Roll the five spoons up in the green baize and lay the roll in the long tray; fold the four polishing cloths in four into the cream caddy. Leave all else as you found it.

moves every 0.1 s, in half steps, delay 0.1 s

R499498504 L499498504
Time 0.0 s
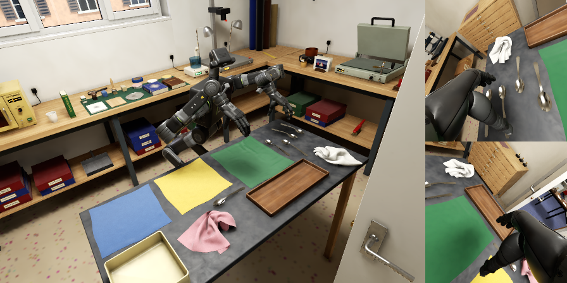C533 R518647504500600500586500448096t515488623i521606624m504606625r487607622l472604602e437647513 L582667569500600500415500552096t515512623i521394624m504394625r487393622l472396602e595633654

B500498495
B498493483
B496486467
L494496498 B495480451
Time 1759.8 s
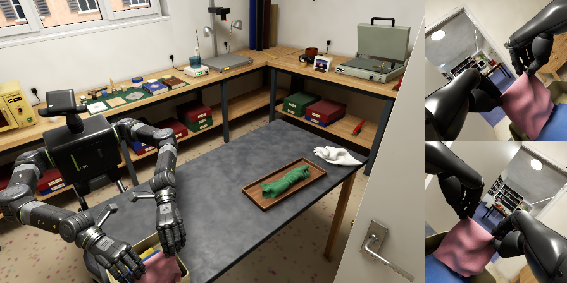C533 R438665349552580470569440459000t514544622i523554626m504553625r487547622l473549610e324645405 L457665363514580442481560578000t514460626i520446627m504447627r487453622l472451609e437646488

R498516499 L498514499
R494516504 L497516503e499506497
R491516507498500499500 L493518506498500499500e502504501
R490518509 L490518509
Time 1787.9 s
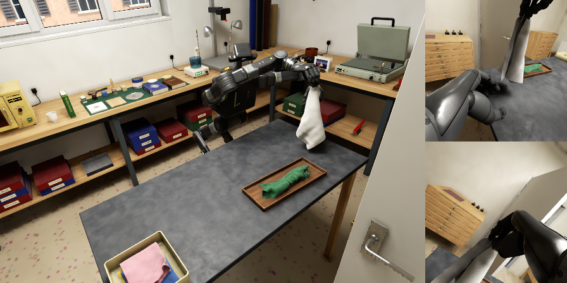C533 R616613545540578453550438440000t513545622i524551624m503554625r487549622l473550610e509609560 L627657590442570458456517588038t515480624i521427625m504427625r488426622l472425609e657656705

R430454521491504495500 L473498481
R429466518493504495500e446484501 L468498477
R428476516495504496500e444488500 L465498474
R427482513496504499500t506527486e445492499 L463498473
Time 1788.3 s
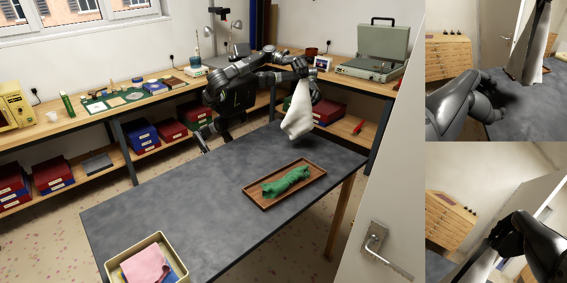C533 R602603549542574447546432442000t513545622i524551624m503554625r487549622l473550610e499606560 L622657587442570457456517588038t515480624i521427625m504427625r488426622l472425609e657656701

R429484514496504499500e448496497 L462496475
R436486512r500499500e452498497 L465496478
R445488511499502497500i496485493e456502496 L469498480
R459490508e468500499 L478498485
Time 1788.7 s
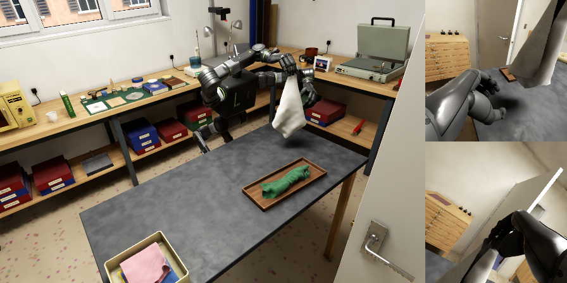C533 R589601551542572444543430443000t513545622i524551624m503555625r487549622l473550610e488605560 L616657582442570458456517588038t515480624i521427625m504427625r488426622l472425609e658655694

R473494505498502499500 L485498490
R486496503i502482492 L493498497
hold
hold
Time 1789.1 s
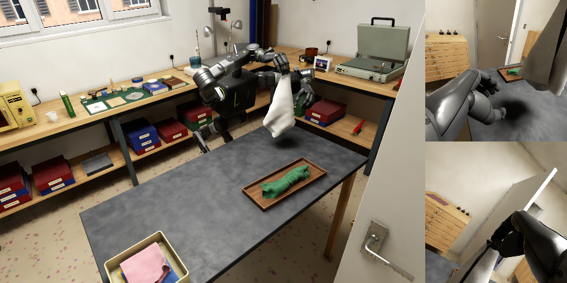C533 R583599552542571443542429443000t510545622i517553625m502556626r487548622l473550610e483605560 L613657579442570458456517588038t515480624i521427625m504427625r488426622l472425609e658655691

Rm503488494
hold
hold
hold
